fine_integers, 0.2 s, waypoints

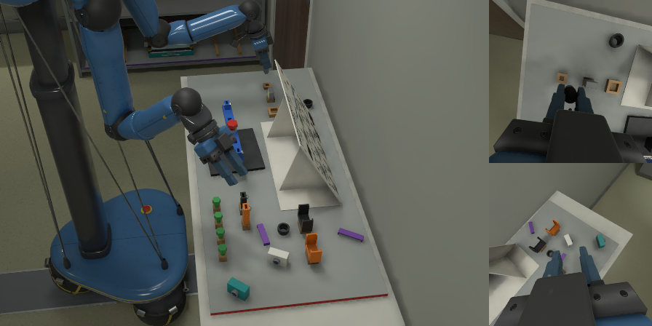R 395 -498 300, 49 -47 -73, -68 -73 1, 33. L 593 220 139, 29 -1 -96, -1 -100 1, 22. Base. Camera 273 -1528 1348, 10 71 -70, 99 -13 0
39504,-49841,30018,25055,-9871,9815,3323,59252,22025,13919,30955,-87,4523,2217,0,0,0

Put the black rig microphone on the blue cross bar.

39271,-50232,29906,25090,-9905,9843,3323,59050,21694,14150,31001,-94,4574,1201,-1688,-2799,-14
